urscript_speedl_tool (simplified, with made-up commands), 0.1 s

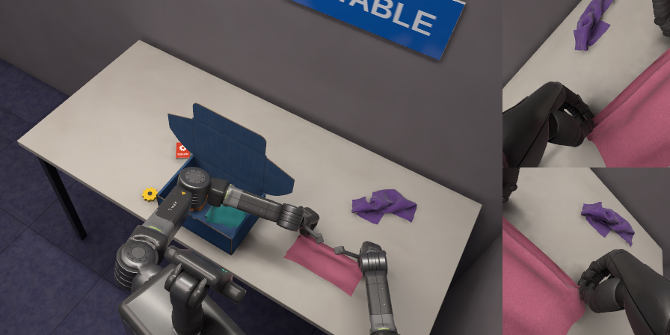R 420 1470 700, -2 100 -4, 37 5 93, 0, tips 15 48 121, 22 58 125, 4 55 124, -12 52 122, -28 54 109. L 244 1469 810, -3 100 -5, -67 -6 -74, 0, tips 16 -45 122, 20 -58 125, 4 -55 123, -13 -53 122, -28 -55 109. Base. Camera 2297, 3 81 59, 100 -4 0

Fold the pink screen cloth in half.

right: speedl(in_tool([-0.003, 0.007, -0.004, 0.00, 0.00, 0.00]), a=5)
right: rq_move(255)
right: set_thumb([0.000, 0.000, 0.000])
right: set_index([0.000, 0.000, 0.000])
right: set_middle([0.000, 0.000, 0.000])
right: set_ring([0.000, 0.000, 0.000])
right: set_little([0.000, 0.000, 0.000])
left: speedl(in_tool([-0.002, -0.008, 0.001, 0.00, 0.00, 0.00]), a=5)
left: rq_move(255)
left: set_thumb([0.000, 0.000, 0.000])
left: set_index([0.000, 0.000, 0.000])
left: set_middle([0.000, 0.000, 0.000])
left: set_ring([0.000, 0.000, 0.000])
left: set_little([0.000, 0.000, 0.000])
set_base([0.000, 0.000, 0.00])
